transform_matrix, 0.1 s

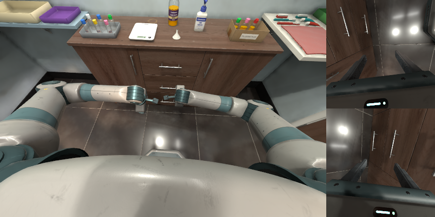R 613 -66 550, 60 1 -80, 80 1 60, 94. L 498 152 581, 37 2 -93, -93 -4 -37, 100. Base. Head 4 60. Camera 121 5 1208, 50 4 -87, 7 -100 0
right matrix: -0.012 0.799 0.602 0.613 1.000 0.005 0.013 -0.066 0.007 0.602 -0.799 0.550; gripper: 0.094
left matrix: 0.045 -0.928 0.370 0.498 -0.999 -0.042 0.018 0.152 -0.001 -0.371 -0.929 0.581; gripper: 0.100
base: 0.000 0.000 0.000
head: 0.071 1.047

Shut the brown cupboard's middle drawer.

right matrix: -0.012 0.844 0.536 0.581 1.000 0.009 0.008 -0.090 0.002 0.536 -0.844 0.565; gripper: 0.098
left matrix: 0.045 -0.929 0.368 0.498 -0.999 -0.040 0.020 0.152 -0.004 -0.369 -0.930 0.582
head: 0.071 1.045
